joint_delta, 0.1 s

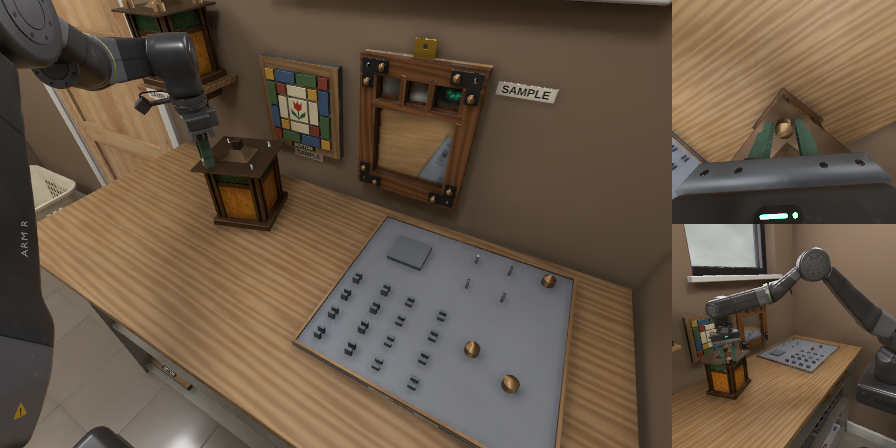R joints -38 59 44 0 77 -113, 636 372 190, 0 0 -100, 48 88 0, 31. Torso joints 521. Base. Camera 187 -252 596, 64 40 -66, 51 -86 -3

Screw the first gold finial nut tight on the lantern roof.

R499497506498493279469 B500500500
